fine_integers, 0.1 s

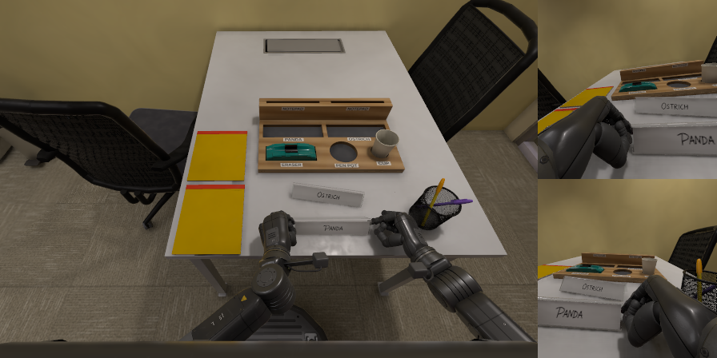R 357 -281 26, 46 56 -69, 88 -24 40, 0, tips 21 44 81, 17 48 125, 6 43 75, -10 40 67, -22 38 60. L 357 -63 28, 48 -39 -78, -86 -36 -35, 0, tips 21 -44 80, 18 -48 125, 6 -44 74, -10 -40 66, -22 -38 59. Base. Head 0 54. Camera 70 -2 656, 57 0 -82, 0 -100 0
35722,-28141,2613,-20752,-18623,-11820,0,2138,4435,8067,1713,4812,12464,587,4324,7455,-1028,4045,6658,-2213,3842,6019,35743,-6314,2826,23543,-17656,10245,0,2125,-4427,8048,1751,-4792,12458,608,-4377,7434,-960,-4041,6586,-2200,-3844,5940,0,0,0,-13,9497

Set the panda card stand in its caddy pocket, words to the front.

35966,-28130,3902,-20750,-18622,-11829,0,2151,4445,8085,1702,4808,12457,585,4323,7446,-1027,4028,6678,-2228,3835,6028,35957,-6300,4103,23543,-17651,10252,0,2132,-4425,8056,1753,-4782,12455,601,-4312,7458,-962,-4041,6576,-2198,-3845,5931,-8,9,-1,-15,9496
